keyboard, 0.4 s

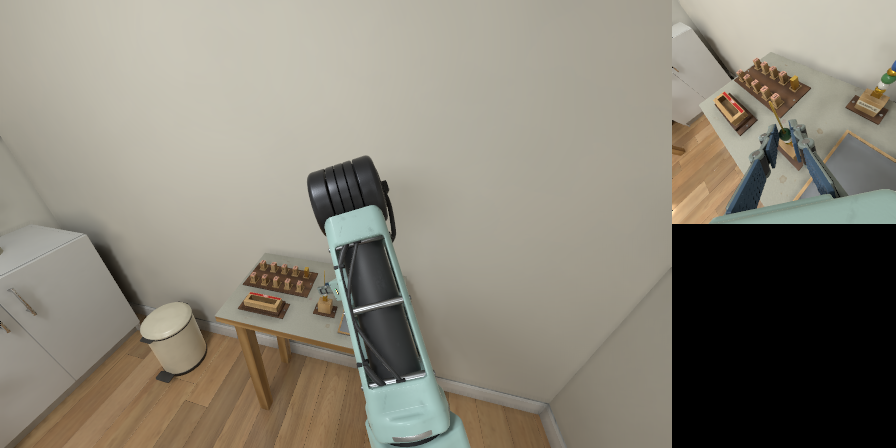R -34 634 625, -49 67 56, 76 0 66, 21. Base. Camera 754, 0 52 85, 100 0 0

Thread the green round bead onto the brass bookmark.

> z15
